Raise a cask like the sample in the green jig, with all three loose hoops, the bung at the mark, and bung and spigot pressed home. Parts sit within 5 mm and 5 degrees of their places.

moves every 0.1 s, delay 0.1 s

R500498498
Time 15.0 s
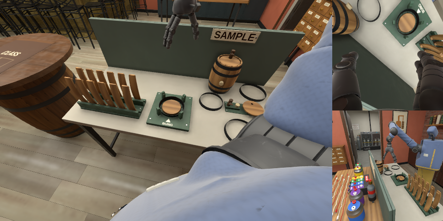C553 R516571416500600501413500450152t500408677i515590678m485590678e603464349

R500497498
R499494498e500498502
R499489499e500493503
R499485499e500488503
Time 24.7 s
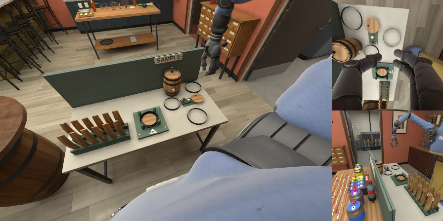C553 R560614415500600500532501405030t500473676i515526678m485526678e632485343

R508499498
R510499498501500500500
R511499498501499500500
R512500498501499500500
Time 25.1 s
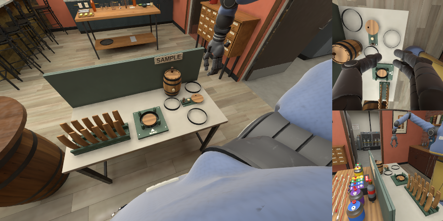C553 R564615415499600501532501405030t500473676i515526678m485526678e635486341

R512500498
R513501498501500500500e508505494
R514501498
R515502497501499500500
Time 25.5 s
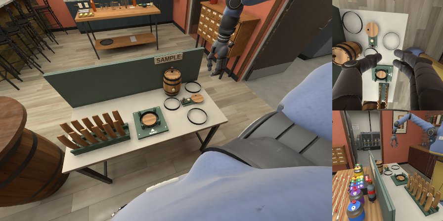C553 R570616415499600502532502405030t500473676i515526678m485526678e638488338

R515502497
R516503496501499500500
R515503496
R516504496501499500500
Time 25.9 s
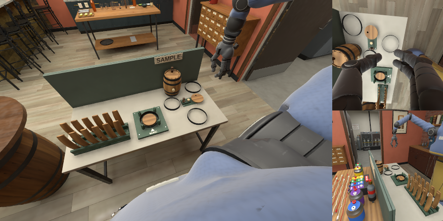C553 R576618415499600503534504406030t500473676i515526678m485526678e643490334

R516505496501499500500e515515493
R516506495501499501500e516517492
R515508495500498501500e514516493
R515508495500498500500e512515494
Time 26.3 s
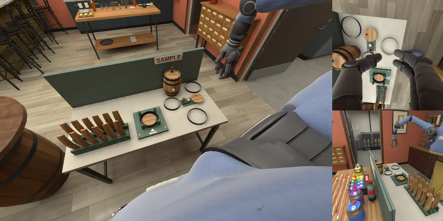C553 R583621413497600504536505407030t500473676i515526678m485526678e649496330

R514508494501498500500e512515493
R513510493501498500500e513516493
R513511493500497500500e513518494
R513511493500497501500e512519494
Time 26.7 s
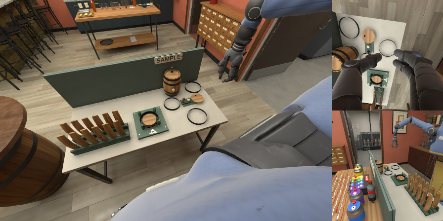C553 R589626412496600504539505408030t500473676i515526678m485526678e655502326

R512513493500497501500e512520494
R510514493500497500500e512521495
R508514492500496500500e511522496
R507515492500496501500e511521495
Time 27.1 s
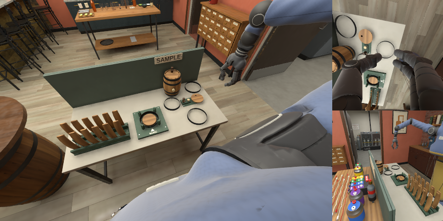C553 R594632409495600504544506410030t500473676i515526678m485526678e660509323

R506515493500496501500e510521496
R505516493500496501500e509523498
R503517493500495501500e508524499
R501517493500495500500e507523500
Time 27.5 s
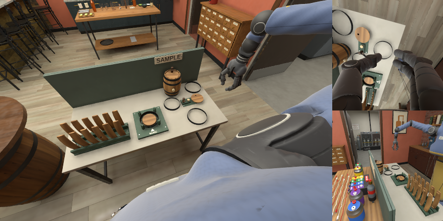C552 R596640407493600503549506413030t500473676i515526678m485526678e664518321

R499517492499495500500e506523501
R499516493499494501500e505522501
R497517493500494501500e505523501
R496517494500494501500e504522502
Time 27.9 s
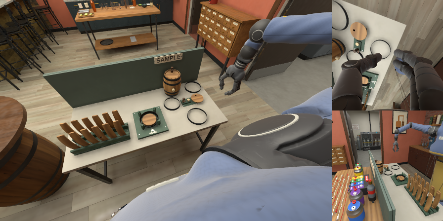C553 R596648404491600502556506417030t500473676i515526678m485526678e666527321

R494518494500493501500e503522503
R493517494500493500500e502523505
R492516494500493500500e501520505
R491516495500492501500e500521506
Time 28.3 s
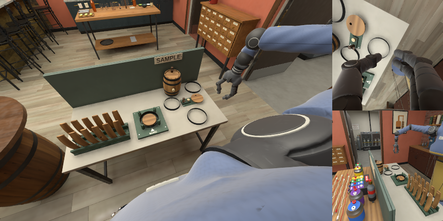C552 R593656402490600500564507424030t500473676i515526678m485526678e667536323

R491516495500492501500e500520505
R489514496500492500500e498518508
R488515496500492500500e497519509
R488513497500492500500e497518509
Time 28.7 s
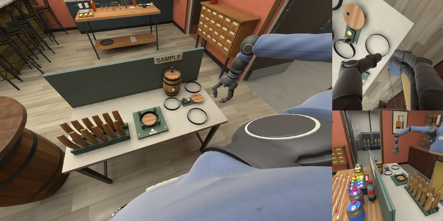C553 R589663401489599499573507432030t500473676i515526678m485526678e666544326

R487512497500492500500e497516509
R487512497500492500500e496515510
R487511497501492500500e496514509
R487510498501491500500e495513509
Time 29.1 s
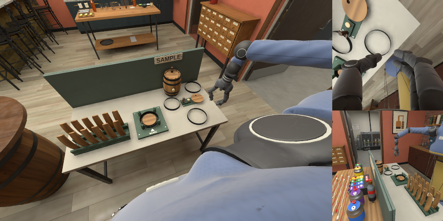C553 R584669401490599498581507441030t500473676i515526678m485526678e665550329

R487509498500491500500e494511511
R488509499500492499500e494511512
R487508500501492499500e494510511
R487507499501492500500e494509511
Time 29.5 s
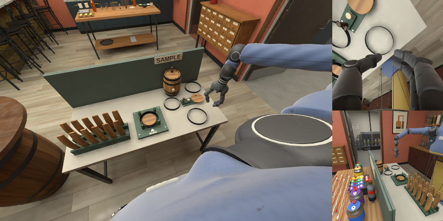C553 R579673401491600497588507452030t500473676i515526678m485526678e662555334

R488505499501492500500e494508510
R488505500501492499500
R488505500501492499500
R489504501501492499500
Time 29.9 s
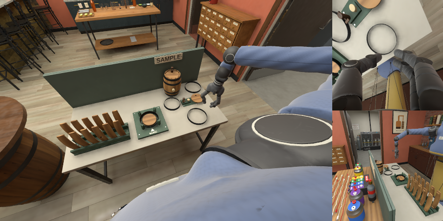C553 R574676401492600497593506463030t500473676i515526678m485526678e659558338

R490503501501492499500
R490502501501493499500e494504510
R490502501501493499500
R490501501501493499500
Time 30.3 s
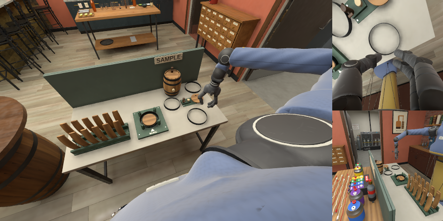C553 R570679402494600497596505474030t500473676i515526678m485526678e656562342

R492501501501494498500
R492500502502494498500
R493500501501494499500e495500508
R494499501501494499500e495493509
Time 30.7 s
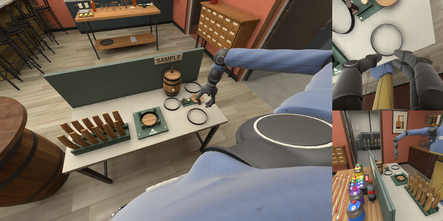C553 R567680403496600498598503482030t500473676i515526678m485526678e654564345

R494498501501494499500e494491510
R494499501501494498500e493494510
R494498502501494498500e493494510
R494498502501494498500
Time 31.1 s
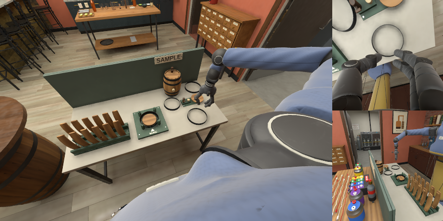C553 R565680404498600498599502488030t500473676i515526678m485526678e652561348

R494498502501495499500
R496499501501497499500
R498498500501497499500
R498498499
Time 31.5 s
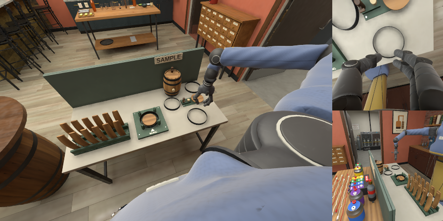C553 R564680405499600500600501495030t500473676i515526678m485526678e650560350

R498498499500498500500
R498498499
R498498500500499499500
hold
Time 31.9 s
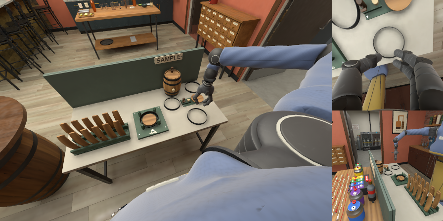C553 R563680406500600500600500497030t500473676i515526678m485526678e649561351

hold
hold
R496506498501499500500
R492516497500498500500
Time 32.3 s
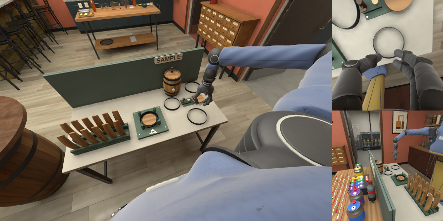C553 R562681406500600500600500497030t500473676i515526678m485526678e649561352

R487527497500497500500e490504512
R484534498500496500500
R482536498501496500500
R483536496501496500500
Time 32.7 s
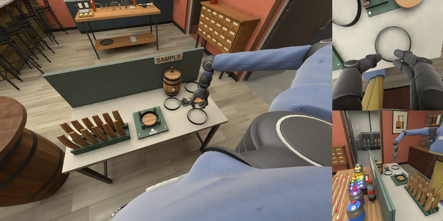C553 R556695405501600499600499503030t500473676i515526678m485526678e642564359

R487529496501497501500
R491520497500498501500
R495509498
hold
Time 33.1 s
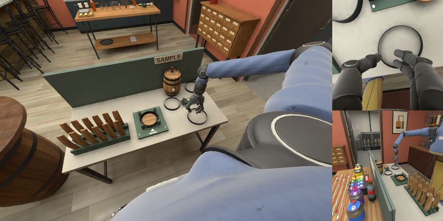C553 R552704404500600499600500506030t500473676i515526678m485526678e638568362

hold
R500499499
R500499499
hold
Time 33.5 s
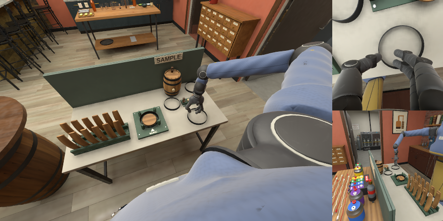C553 R552705405500600500600500506030t500473676i515526678m485526678e638568362

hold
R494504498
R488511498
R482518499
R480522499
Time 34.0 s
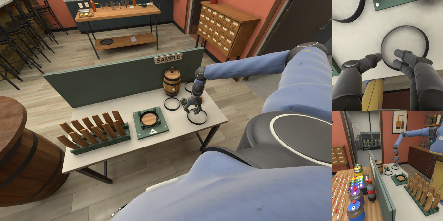C553 R548709405500600500600500506030t500473676i515526678m485526678e634570366

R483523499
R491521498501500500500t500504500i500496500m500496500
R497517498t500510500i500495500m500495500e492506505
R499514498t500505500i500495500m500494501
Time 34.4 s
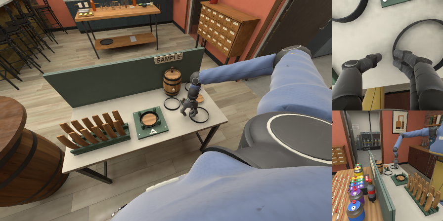C553 R544717405501600500600499506025t500477676i515523678m485524676e628574370

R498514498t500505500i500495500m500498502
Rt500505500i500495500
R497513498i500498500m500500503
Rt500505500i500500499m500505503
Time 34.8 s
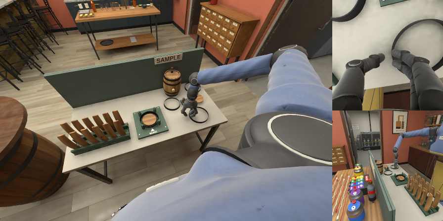C552 R544718406503600499600497506015t500484676i515520678m485523674e626575372

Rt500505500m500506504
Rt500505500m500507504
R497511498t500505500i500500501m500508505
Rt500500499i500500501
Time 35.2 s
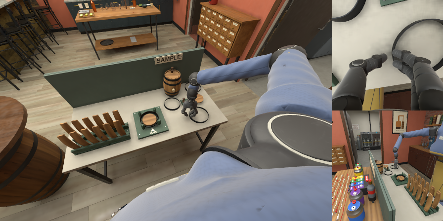C552 R544718406503600499600497506012t500489676i515522678m485525673e626575373

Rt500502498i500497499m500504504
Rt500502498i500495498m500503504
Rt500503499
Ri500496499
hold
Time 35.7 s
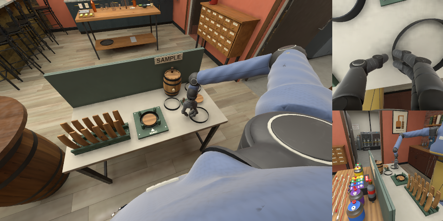C552 R544719406503600499600497506009t500492675i515522677m485525672e626575372

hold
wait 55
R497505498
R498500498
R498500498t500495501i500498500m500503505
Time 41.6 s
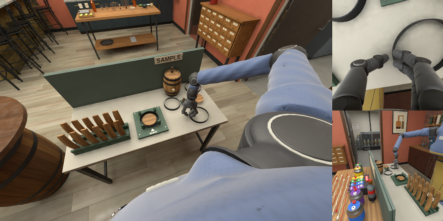C552 R544718405502600499600498506009t500492675i515522677m485526674e627574371

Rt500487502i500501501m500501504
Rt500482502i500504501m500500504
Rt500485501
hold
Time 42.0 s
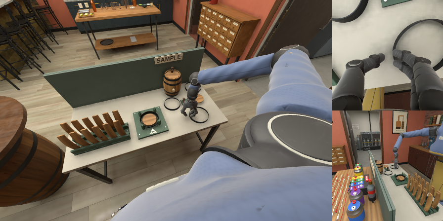C552 R544717405501600500600499506026t500476677i515524678m485526676e628574371

Rm500500503
hold
R499503498
R499497498
R499490498m500501503
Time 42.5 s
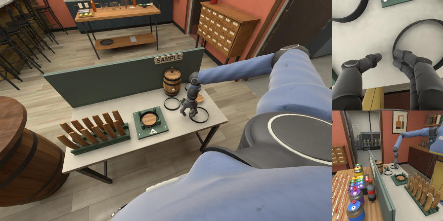C553 R543717405501600500600499506030t500473677i515525678m485525678e628574370

R500482498
R500477498m500500499
R500477498
R499480499
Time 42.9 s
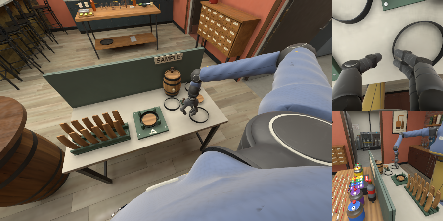C553 R544709404500600500600500506030t500473677i515525678m485526679e631571368

R499488499
R500496499
hold
hold
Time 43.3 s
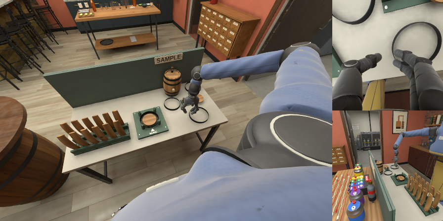C553 R544706405500600500600500506030t500473677i515525678m485526678e632570367

hold
R506497500
R514495503
R523493506
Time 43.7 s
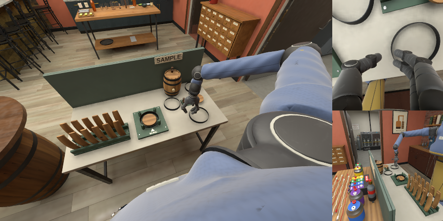C553 R546705405500600500600500506030t500473677i515525678m485526678e634569366

R527492507
R524493506
R518495504
R509497502
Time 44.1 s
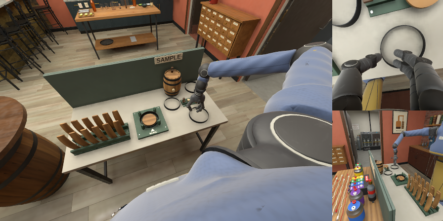C553 R556703408500600500600500506030t500473677i515525678m485526678e640567361

hold
hold
R499498498
hold
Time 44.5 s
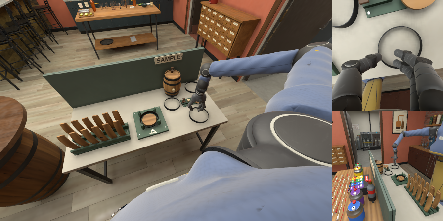C553 R557703409500600500600500506030t500473677i515525678m485526678e640567360

hold
hold
R494505498
R488513498e488503511
R482521498e481508516
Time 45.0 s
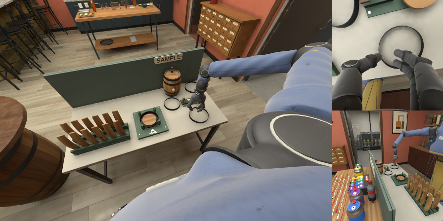C553 R555706408500600500600500506030t500473677i515525678m485526678e638568363

R479524499
R483525498
R490523498t500504500i500495500m500495500
R496519498t500510500i500494500m500494500
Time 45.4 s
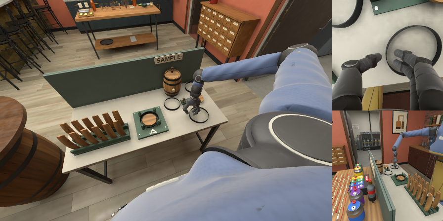C553 R548717408500600500600500506029t500473677i515525678m485525678e631573368

R499514497t500505500
R500507498t500505500i500494500m500494500
R500502499t500501500i500499500m500498500
Rt500505499i500496499m500496499
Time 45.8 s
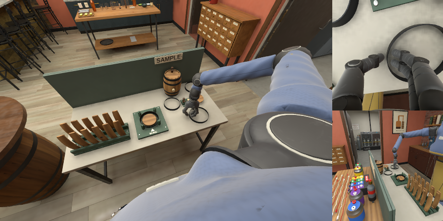C553 R548721408500600500600500506015t500480677i515518678m485519678e629575369

R499499499t500509497i500493498m500493498
Rt500513495i500490496m500490496
Rt500513495i500490496m500490496
Ri500492497m500493497
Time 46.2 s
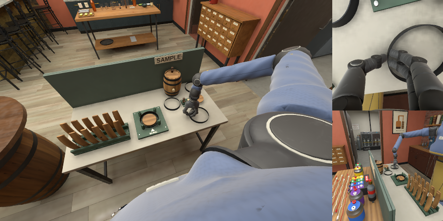C553 R548721408500600500600500506000t500490674i515512676m485512676e629575369

Rm500494498
Rt500507497m500493498
hold
Rt500508497
Ri500493498
R500497499
R500492499500500504500
R500486498499500508500
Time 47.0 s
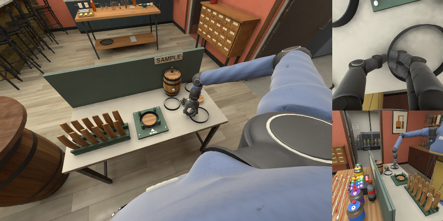C553 R548721408499600500600501506000t500490674i515511676m485512676e631574368

R501479498499500513500
R500473499499500517500
R501470499499500519500
R501470499499500520500
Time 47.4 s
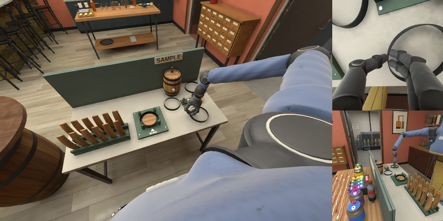C553 R547712408480598498598520506000t500490674i515511677m485512676e644569357

R500472500499500520500
R500474500499500520500
R500476499499500520500
R500476499499500521500
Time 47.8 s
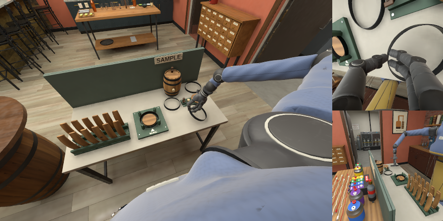C553 R547701408454589497589546505000t500490674i515511677m485512676e654564345

R500477499499500521500
R500479499499500520500
R500481499499500520500
R499483499499500521500
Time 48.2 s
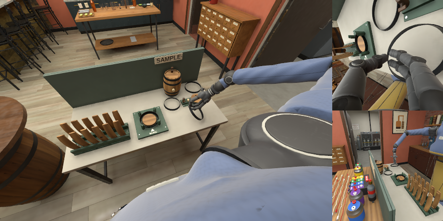C553 R546692408431572495572569505000t500490674i515511677m485512676e659562338

R500485499499501520500
R500487499499501520500
R499488499499500520500
R499489498499500520500
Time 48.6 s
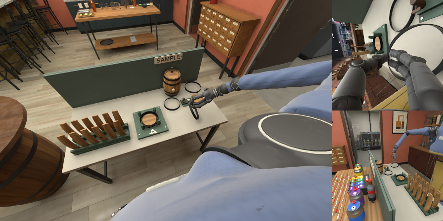C553 R545686408413549495549587503000t500490674i515511677m485512677e659563338

R499492498499500520500
R499495499499501520500t500509496i500492497m500492497
R498497499499501518500
R499498498499500517500e480532521
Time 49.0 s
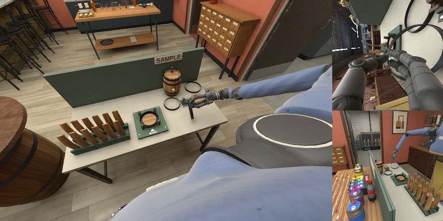C553 R545683409403524494524597501000t500490674i515511677m485512677e655570342

R503499498499500515500
R511502499499501512500
R518504499499501509500
R519504499500500508500
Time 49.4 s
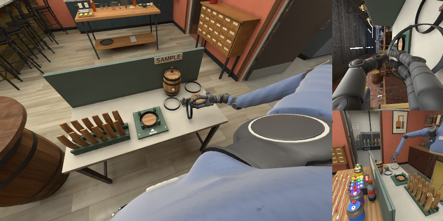C553 R549683409400506494506600500000t500490674i515511677m485512677e650582347

R517504499500500508500e483543504
R511503499500501506500e485539503
R507502499499501504500e488532502
R505502499499500503500e490530499
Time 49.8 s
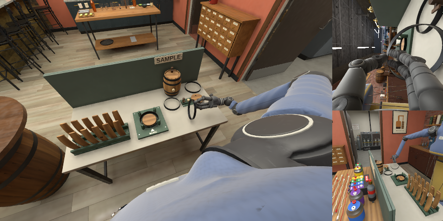C553 R556685409400497494497600500000t500490674i515510677m485511677e646592348

R503501499500500504500
R504502499
R504502499499500503500e493530493
R503502499499500503500e495534488
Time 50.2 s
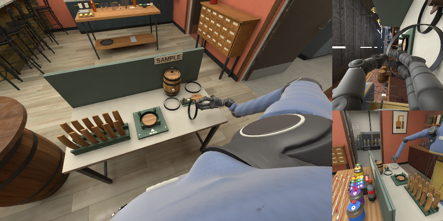C553 R559686409400493494493600500000t500489675i515510676m485511676e644600346

R503502499500500503500e498535483
R504502499500501503500t500512495i500495498m500494498e499535480
R504502499499501503500e498536479
R504502499499500503500e495536478
